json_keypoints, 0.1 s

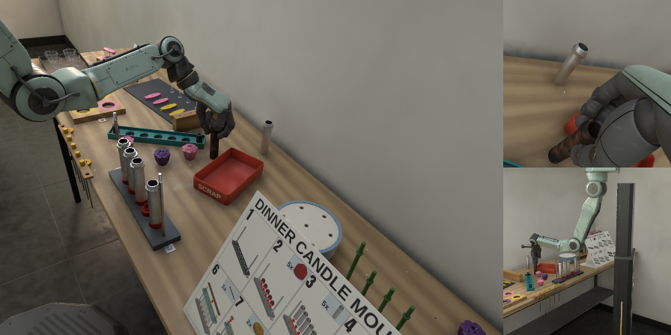R 629 -199 102, 2 -4 -100, 36 -93 4, 22, tips 19 36 148, 31 76 150, 7 78 150, -13 52 68. Base. Camera -131 -715 689, 71 35 -61, 51 -85 11
{"arm": {"points": [627.3, -194.6, 221.5, 621.5, -179.3, 100.8, 636.8, -218.7, 102.5], "thumb": [19.3, 35.5, 148.5], "index": [31.1, 76.4, 149.8], "middle": [7.4, 77.6, 149.6], "ring": [-13.4, 52.2, 67.6]}, "base": [0.0, 0.0, 0.000]}

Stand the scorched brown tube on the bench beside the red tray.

{"arm": {"points": [627.2, -194.6, 221.5, 619.2, -173.5, 100.5, 638.9, -224.5, 102.7], "thumb": [19.3, 27.5, 148.5], "index": [31.1, 84.4, 149.8], "middle": [7.4, 84.6, 149.6], "ring": [-13.4, 50.2, 70.6]}, "base": [-0.1, 0.0, 0.000]}
